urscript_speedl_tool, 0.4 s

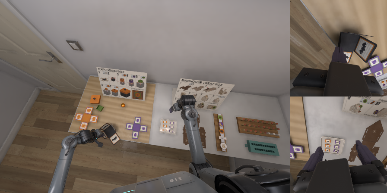R 247 788 198, 0 100 0, 98 0 20, 94. L -351 895 17, 8 99 7, 76 -10 64, 0. Base. Camera 990, 0 93 36, 100 0 0

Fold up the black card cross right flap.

speedl(in_tool([0.000, 0.000, 0.000, 0.00, 0.00, 0.00]), a=5) # right
rq_move(0) # right
speedl(in_tool([0.059, 0.014, 0.003, -0.01, -0.14, 1.25]), a=5) # left
rq_move(255) # left
set_base([0.000, 0.000, 0.000])
